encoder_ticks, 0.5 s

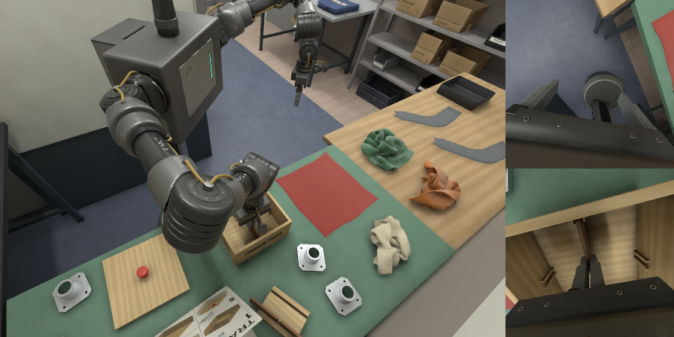R joints 100 40 -125 125 -62 -9 31, 409 -278 888, 0 0 -100, -64 -77 0, 5. L joints 119 47 -121 127 -71 10 -9, 425 321 1013, 0 0 -100, 9 -100 0, 110. Torso joints 761. Base. Camera 510 -648 1639, -18 62 -77, 95 31 4
3190,2498,629,3475,1341,1945,2403,5,3403,2588,668,3498,1237,2160,1949,110,761,0,0,2048

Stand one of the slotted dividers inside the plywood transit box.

3189,2497,629,3475,1341,1944,2402,24,3403,2588,669,3500,1237,2160,1949,110,761,0,0,2048
